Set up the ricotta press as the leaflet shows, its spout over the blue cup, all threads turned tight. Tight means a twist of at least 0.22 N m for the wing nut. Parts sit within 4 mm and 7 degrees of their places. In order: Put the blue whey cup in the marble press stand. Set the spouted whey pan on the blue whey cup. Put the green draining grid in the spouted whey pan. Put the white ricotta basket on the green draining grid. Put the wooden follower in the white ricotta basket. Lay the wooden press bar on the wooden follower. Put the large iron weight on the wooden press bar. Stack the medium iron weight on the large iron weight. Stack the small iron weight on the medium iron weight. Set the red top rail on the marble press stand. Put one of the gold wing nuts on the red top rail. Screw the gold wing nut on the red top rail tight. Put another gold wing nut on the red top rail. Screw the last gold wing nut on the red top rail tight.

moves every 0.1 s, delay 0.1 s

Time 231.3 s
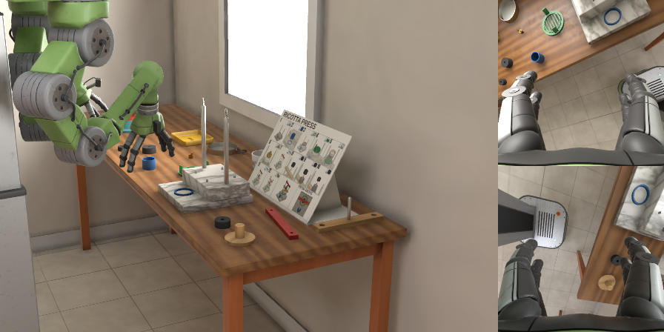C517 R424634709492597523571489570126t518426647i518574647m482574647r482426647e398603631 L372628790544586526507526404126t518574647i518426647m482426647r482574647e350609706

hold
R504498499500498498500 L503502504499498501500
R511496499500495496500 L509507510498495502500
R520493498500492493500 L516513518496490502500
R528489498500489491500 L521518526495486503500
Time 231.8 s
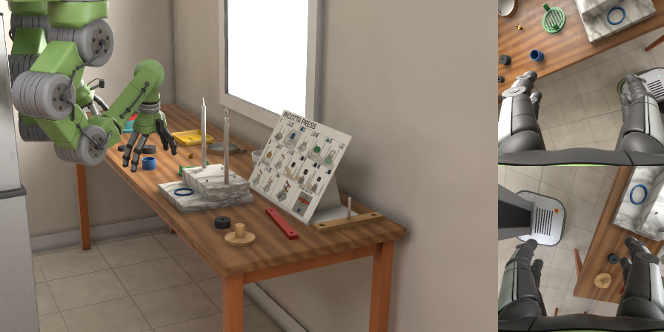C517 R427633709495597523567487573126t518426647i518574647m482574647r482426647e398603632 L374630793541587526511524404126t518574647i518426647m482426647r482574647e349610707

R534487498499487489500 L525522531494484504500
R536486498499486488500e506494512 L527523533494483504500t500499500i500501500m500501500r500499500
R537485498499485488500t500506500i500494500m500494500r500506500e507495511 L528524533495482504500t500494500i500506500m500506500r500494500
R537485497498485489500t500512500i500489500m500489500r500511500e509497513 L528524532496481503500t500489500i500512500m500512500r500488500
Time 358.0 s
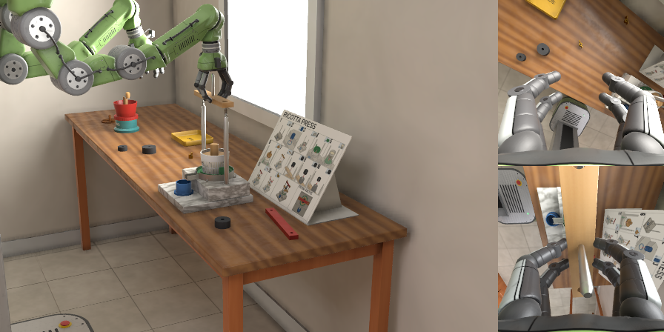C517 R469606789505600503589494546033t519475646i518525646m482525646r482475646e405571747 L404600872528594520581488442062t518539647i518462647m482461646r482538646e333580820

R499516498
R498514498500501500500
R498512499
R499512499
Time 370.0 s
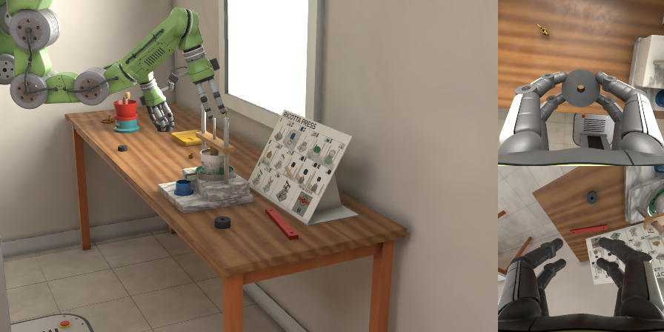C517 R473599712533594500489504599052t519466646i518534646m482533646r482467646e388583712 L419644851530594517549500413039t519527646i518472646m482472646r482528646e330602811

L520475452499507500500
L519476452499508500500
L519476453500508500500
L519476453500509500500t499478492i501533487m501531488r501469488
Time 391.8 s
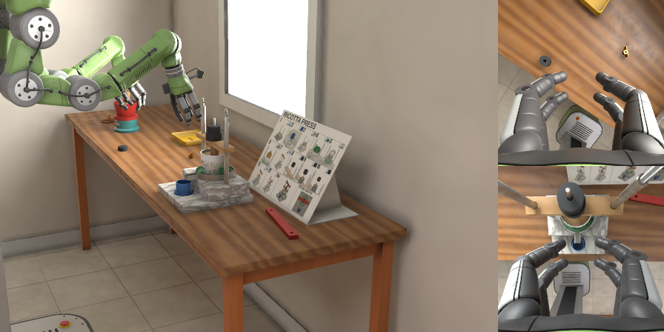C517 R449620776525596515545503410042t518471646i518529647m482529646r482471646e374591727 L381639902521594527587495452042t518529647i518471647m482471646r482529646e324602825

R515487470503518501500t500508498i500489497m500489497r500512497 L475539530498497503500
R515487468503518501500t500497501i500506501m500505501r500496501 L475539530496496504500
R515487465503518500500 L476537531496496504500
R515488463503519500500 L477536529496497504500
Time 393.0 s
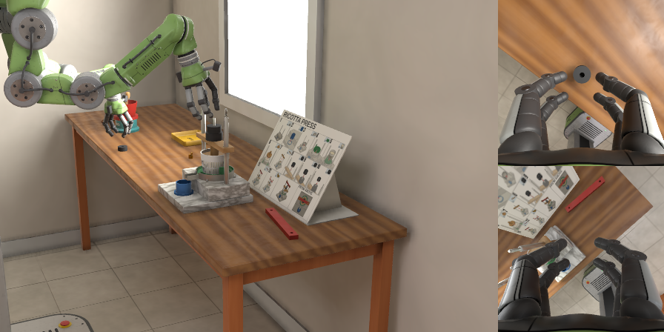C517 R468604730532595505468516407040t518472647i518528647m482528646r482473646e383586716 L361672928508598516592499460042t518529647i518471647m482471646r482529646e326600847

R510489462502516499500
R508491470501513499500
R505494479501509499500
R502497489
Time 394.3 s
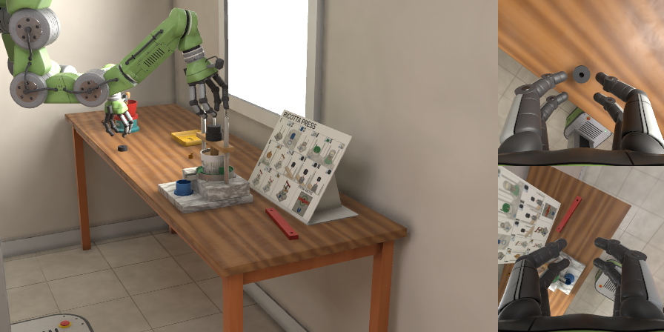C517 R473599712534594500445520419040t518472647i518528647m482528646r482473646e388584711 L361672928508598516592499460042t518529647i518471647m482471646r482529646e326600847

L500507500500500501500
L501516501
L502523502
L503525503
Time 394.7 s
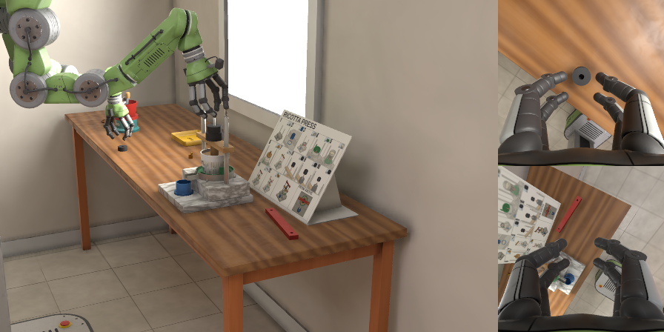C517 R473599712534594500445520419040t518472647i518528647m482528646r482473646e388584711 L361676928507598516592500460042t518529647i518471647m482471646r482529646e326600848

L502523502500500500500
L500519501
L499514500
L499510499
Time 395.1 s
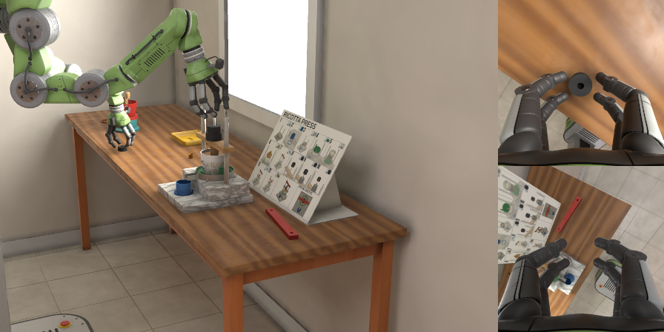C517 R473599712534594500445520419040t518472647i518528647m482528646r482473646e388584711 L362686929507599515592500460042t518529647i518471647m482471646r482529646e328600852

L499505498
hold
hold
Lt500497500i500503500m500502500r500498500
Lt500495500i500505500m500505500r500496500
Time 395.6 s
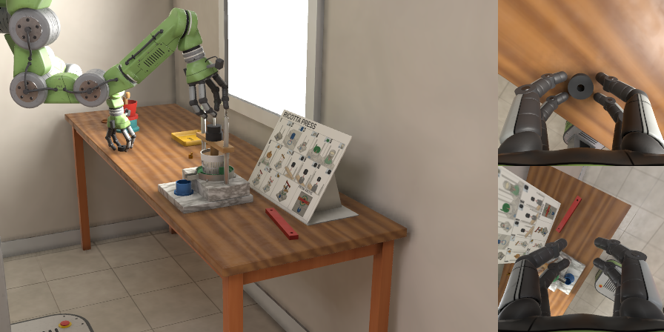C517 R473599712534594500445520419040t518472647i518528647m482528646r482473646e388584711 L362688929507599516592500460042t518529647i518471647m482472646r482529646e329600852

Lt500495500i500505500
Lt500495500i500505500m500504500r500496500
Lt500495500i500505500m500504500r500496500
Lt500495500i500505500m500504500r500496500
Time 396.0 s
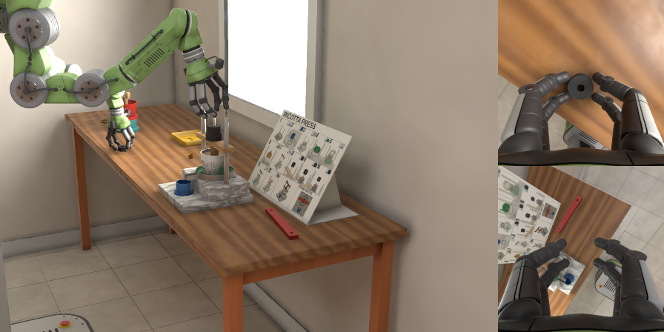C517 R473599712534594500445520419040t518472647i518528647m482528646r482473646e388584711 L362688929507599516592500460031t518523647i518476647m482476646r482525646e329600852

Lt500495500i500505500m500504500r500496500
Lt500499500i500501500m500504501r500496501
Lm500504500r500496500
Lm500505500r500496500
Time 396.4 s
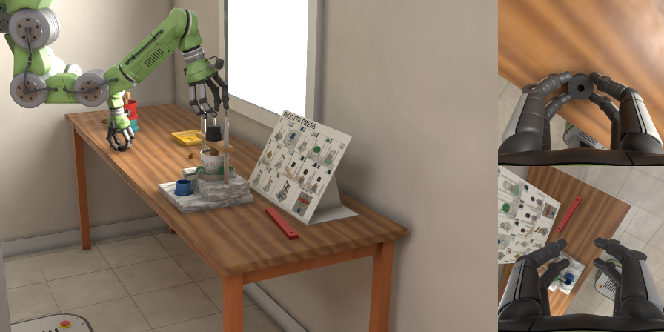C517 R473599712534594500445520419040t518472647i518528647m482528646r482473646e388584711 L362688929507598516592500460024t518519647i518479647m482480647r482521646e329600852

Lm500500499r500495500
L500500499t500496499i500506498m500504499r500496499
Lt500490497i500514496m500512496r500489496
Lt500486495i500521492m500520493r500483493
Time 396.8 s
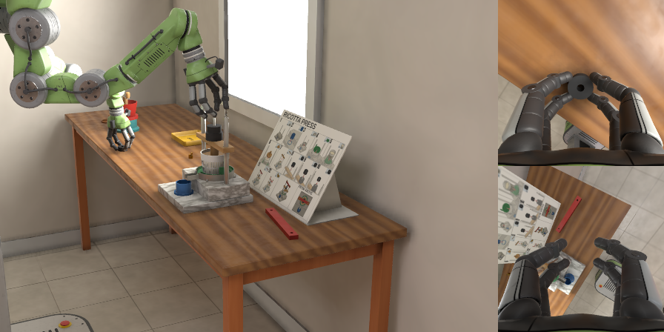C517 R473599712534594500445520419040t518472647i518528647m482528646r482473646e388584711 L362688929507599516592500460023t518519647i518480647m482481647r482518647e329600852

Lt500485494i500521491m500520492r500482492
Lm500518493r500483493
Li500520492m500517493
hold
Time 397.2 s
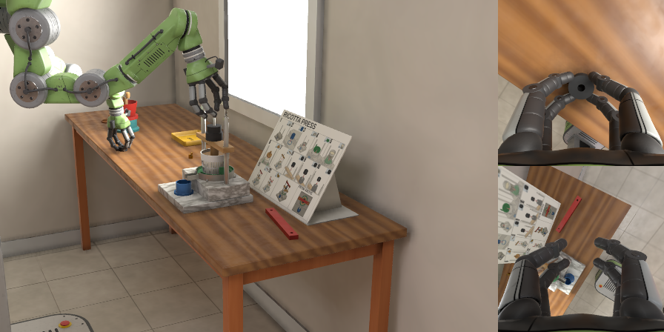C517 R473599712534594500445520419040t518472647i518528647m482528646r482473646e388584711 L362688929507599516592500460020t519518647i518482646m482485646r482516646e329600852

hold
L500490500
L500480499
L501474496e498503491
L504474490500501500500e499505489
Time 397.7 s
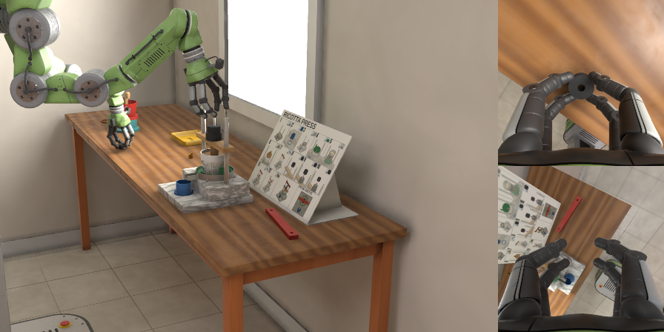C517 R473599712534594500445520419040t518472647i518528647m482528646r482473646e388584711 L362684929507598516592500460020t520518647i518482646m482485646r482516646e328600851

L509476482500504501500e500507484
L515478473499507501500e501507480
L521480463499509500500
L525479457499510500500
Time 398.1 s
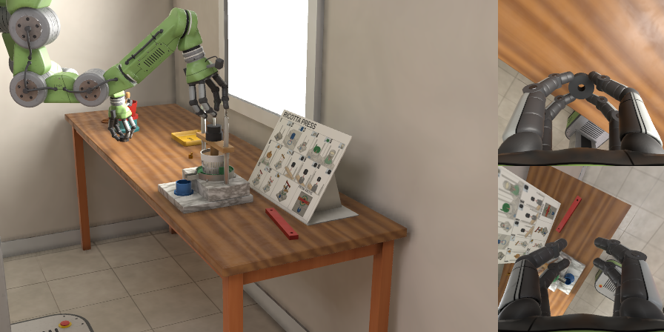C517 R473599712534594500445520419040t518472647i518528647m482528646r482473646e388584711 L366675922507599516589501455020t520518647i518482646m482485646r482515646e327603844

L527480453499511500500
L527479454500511500500
L527480454499511500500
L527480454499511500500i501520492m501515494r501485494
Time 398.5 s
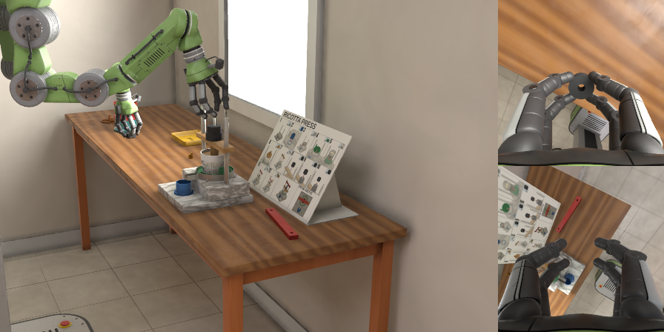C517 R473599712534594500445520419040t518472647i518528647m482528646r482473646e388584711 L377666904509598515582501443020t520518647i518482646m482485646r482515645e327606831

L527479453499511500500
L527480453499511500500
L527480454499511500500
L527480454499511500500
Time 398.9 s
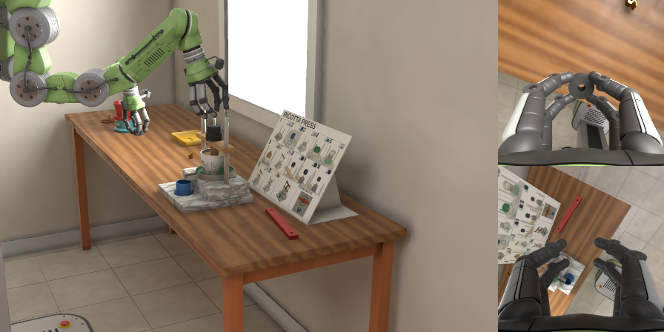C517 R473599712534594500445520419040t518472647i518528647m482528646r482473646e388584711 L388658885511598513572501431020t520518647i518482646m482485646r482515646e327606822

L527479453499511500500
L527479453499511500500
L527479454499511500500t498486494i501520492m501515494r501485494
L527480454499511500500i501520492m501515494r501485494
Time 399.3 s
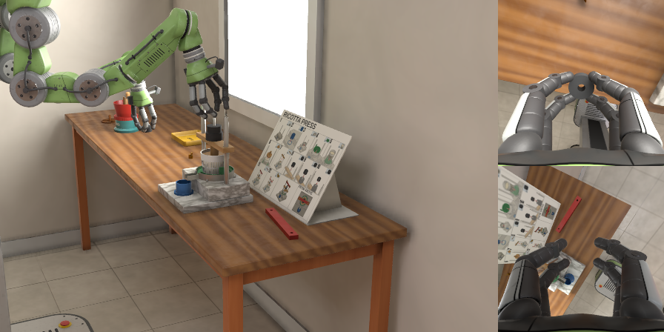C517 R473599711534594500445520419040t518472647i518528647m482528646r482473646e388584711 L399650866513599511560501420020t520518647i518482646m482485646r482515646e329603816

L527480453499511500500i501520492m501515494r501485494
L527479454499511500500i501520492m501515494r501485494
L527479454499511499500i501520492m501515494r501485494
L527479454499511500500i501520492m501515494r501485494e518491492
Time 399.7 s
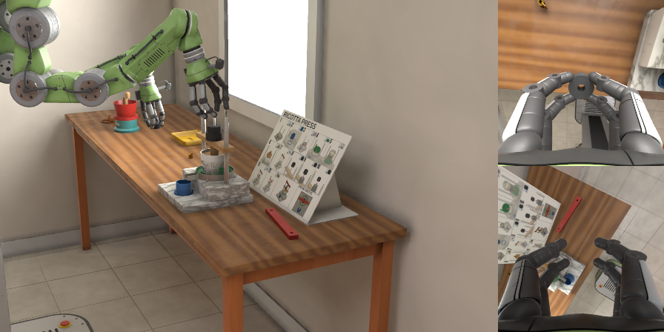C517 R473599711534594500445520419040t518472647i518528647m482528646r482473646e388584711 L411642847514599509547501412020t519518646i518482646m482485646r482515645e333599812

L526480454499511500500i502520492m502515494r502485494
L526479454499511500500i502520492m502515494r502485494
L526479455499511500500i502520492m502515494r502485494
L526479455499511499500i502520492m502515494r502485494
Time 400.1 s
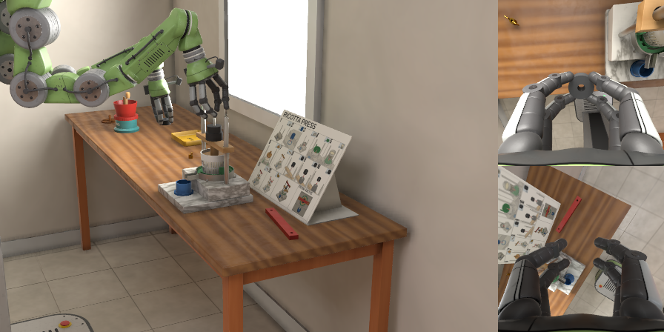C517 R473599711534594500445520419040t518472647i518528647m482528646r482473646e388584711 L422634828515599506533501406020t519518646i518482646m482485646r482515645e341595808

L526478455499511499500i502520492m502515494r502485494
L525479455500511500500i502520492m502515494r502485494e525484487
L525479455500511500500i502520492m502515494r502485494e526484485
L526479455499511499500i502520492m502515494r502485494e526483484
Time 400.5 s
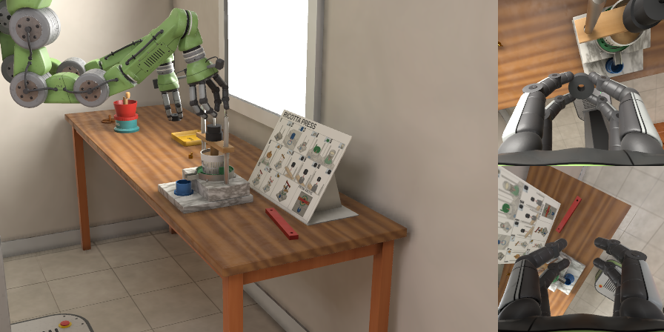C517 R473599711534594500445520419040t518472647i518528647m482528646r482473646e388584711 L434625809516599504518501402020t519518646i518482646m482485646r482515645e351588802

L526479457499511499500i502520492m502515494r502485494e526480484
L526482460499510499500i502520492m502515494r502485494e527480484
L526487470499508499500i502520492m502515494r502485494e526482487
L525492481500506499500i502520492m502515494r502485494
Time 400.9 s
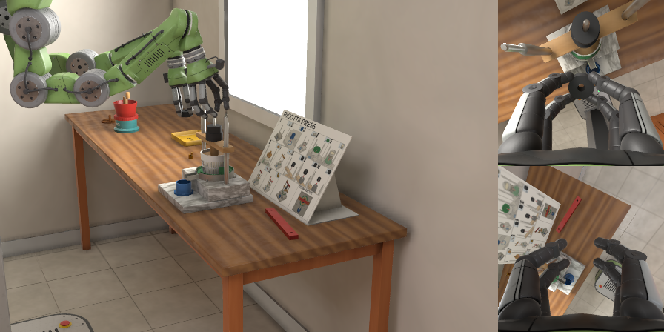C517 R473599711534594500445520419040t518472647i518528647m482528646r482473646e388584711 L445618791516599501502501400020t519518646i518482646m482485646r482515645e362580795

L521497493500504499500i502520492m502515494r502485494
L515501501i502520492m502515494r502485494
L508503504i502520492m502515494r502485494
L502501504i502520492m502515494r502485494
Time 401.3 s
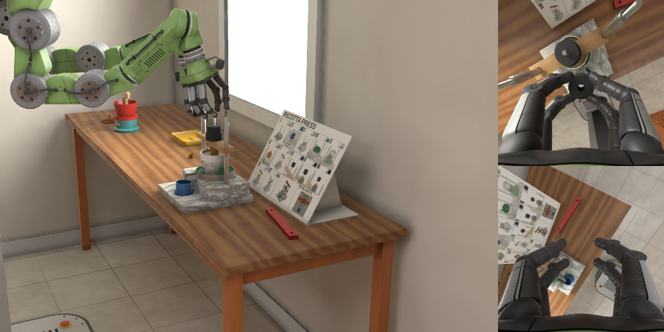C517 R474599711534594500445520419040t518472647i518528647m482528646r482473646e388584711 L455616785516599500496501400020t519518646i518482646m482485646r482515645e370574793

Li502520492m502515494r502485494
L498499501i502520492m502515494r502485494
L499499501500500499500i502520492m502515494r502485494
Li502520492m502515494r502485494
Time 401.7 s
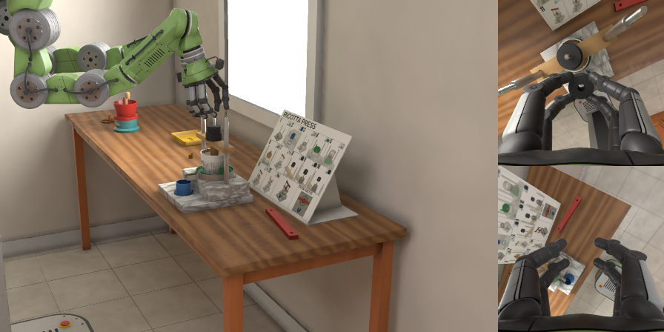C517 R473599711534594500445520419040t518472647i518528647m482528646r482473646e388584711 L456617786517599500496501400020t519518646i518482646m482485646r482515645e371574793

Li502520492m502515494r502485494
Li502520492m502515494r502485494
Li502520492m502515494r502485494
Li502520492m502515494r502485494
Li502520492m502515494r502485494
L498499500i502520492m502515494r502485494
Lt498485494i502520492m502515494r502485494
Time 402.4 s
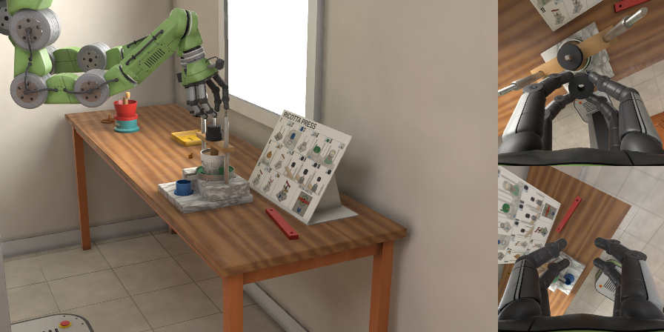C517 R473599711534594500445520419040t518472647i518528647m482528646r482473646e388584711 L456617786517599500496501400020t519518646i518482646m482485646r482515645e371575794

L497499501i502520492m502515494r502485494
Li502520492m502515494r502485494
Li502520492m503515494r503485494
Li503520492m503515494r503485494
Li503520492m503515494r503486494
L503499503i503520492m503515494r503486494
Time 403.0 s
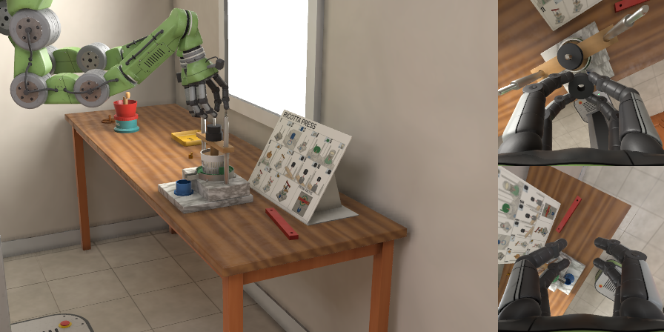C517 R473599711534594500445520419040t518472647i518528647m482528646r482473646e388584711 L456617787517599500496501400020t519518646i518482646m482485646r482515645e370575794

L511500507499500501500i503520492m503515494r503486494
L518501511i503520492m503515494r503486494
L522501513499500501500i503520492m503515494r503486494
L519502512500500501500i503520492m503515494r503486494
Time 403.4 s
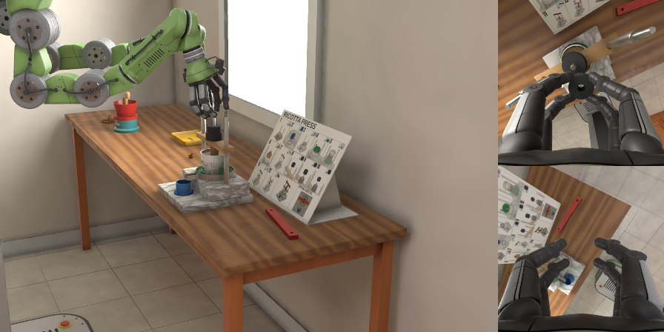C517 R473599711534594500445520419040t518472647i518528647m482528646r482473646e388584711 L461618789515599499496500400020t519518646i518482646m482485646r482515645e375572795

L513503509i503520492m503515494r503486494
L505506504i503520492m503515494r503486494
L500509502i503520492m503515494r503486494
L498511500i503520492m503515494r503486494
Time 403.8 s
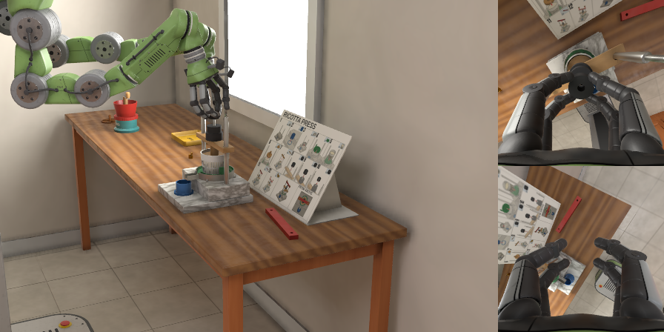C517 R474599711534594500445520419040t518472647i518528647m482528646r482473646e388584711 L467620793514599499496500400020t519518646i518482646m482485646r482515645e381567796

L498512500i503520492m503515494r503486494
L498511501i503520492m503515494r503486494
L498509501499500500500i503520492m503515494r503486494
L498505500i503520492m503515494r503486494
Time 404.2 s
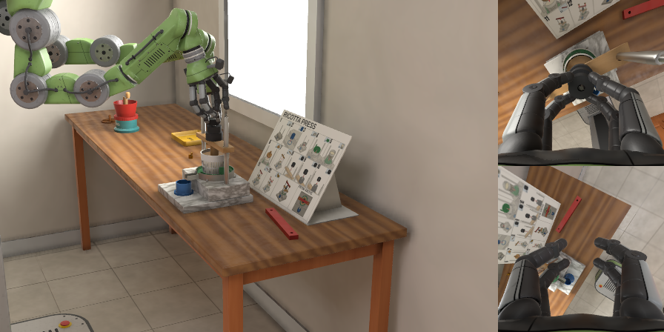C517 R473599711534594500445520419040t518472647i518528647m482528646r482473646e388584711 L467626793514599499496500400020t519518646i518482646m482485646r482515645e380569796

L498501500i503520492m503515494r503486494
Li503520492m503515494r503486495
Li503520492m503515494r503486495
Li503520492m503515494r503486494
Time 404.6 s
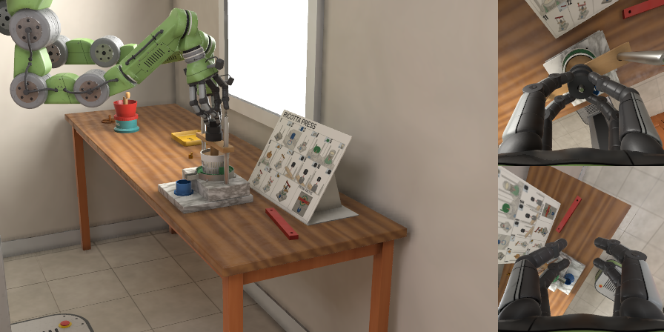C517 R473599711534594500445520419040t518472647i518528647m482528646r482473646e388584711 L467626793514599498496499400020t519518646i518482646m482485646r482515646e380570797

Lt499492497i502510496m501508497r501493497
Lt500499500i500501500m500501500r500499500
Lt500501500i500499500m500499500r500501500
L498501501t500502500i500499500m500499500r500502500
Lt500502500i500499500m500498500r500502500
Lt500502500i500498500m500497500r500503500
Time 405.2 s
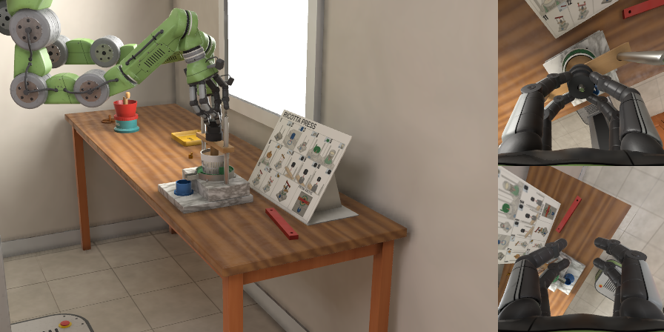C517 R473599711534594500445520419040t518472647i518528647m482528646r482473646e388584711 L467627792514599498496499400026t519520647i518479647m482483646r482516646e380570797

Lt499508499i500492499m500489500r500510500
Li500492500m500487501r500510501
Lt500505500i500495500m500489501
Lt500501500i500499500m500497500
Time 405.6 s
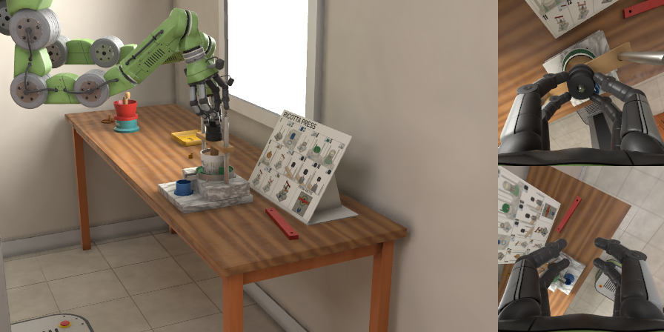C517 R473599711534594500445520419040t518472647i518528647m482528646r482473646e388584711 L467627793514599498496499400038t518527646i518473646m482475646r482524646e380570797

L498498500
hold
Lm500501500
hold
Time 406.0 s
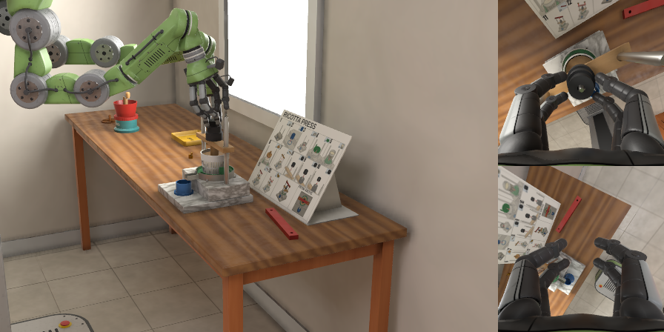C517 R473599711534594500445520419040t518472647i518528647m482528646r482473646e388584711 L467627792514599498496499400041t518528646i518472646m482471646r482528647e380570797

hold
R498509499501504501500 L498490500
R497521498502507502500 L496481500
R497534496503511502500e499509500 L490480496e496500498
R497542495504513502500e495506500 L482487493e490509496
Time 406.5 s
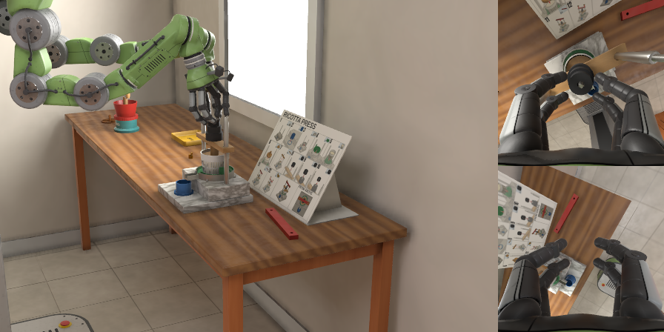C517 R473605711532595500440520423040t518472647i518528647m482528646r482473646e388586711 L467622792515599498496499400041t518528646i518472646m482472646r482528647e380568797

R495549495505515502500 L472493487e481516494
R495551496505515502500 L463495484e474519493
R496552496504515503500e498519499 L458497487501501500500e469522495
R498550497503514504500 L458495495501503499500t500498500i500502500m500502500r500497500
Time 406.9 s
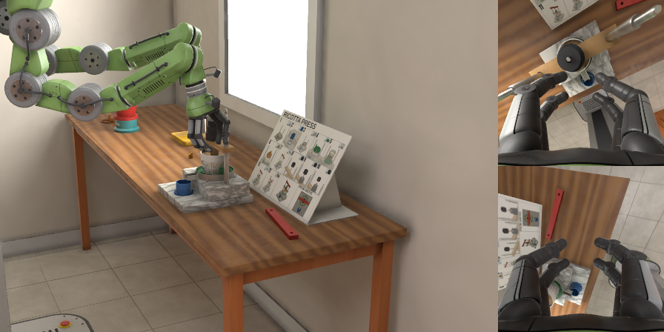C517 R472626708528596500424522439040t518472647i518528647m482528646r482473646e383594711 L455619787516599499496499400041t518528646i518472646m482472646r482528647e372575794

R499552498503513505500 L459496508502505497500t500492500i500508500m500508500r500495500
R500552499503512507500 L461497522502507496500t500490500i500510500m500510500r500495500
R500552500502511509500 L464496535503509495500t500496500i500504500m500505500r500495500
R500551501502511510500 L467496544504510494500t500497500i500504500m500504500r500495500
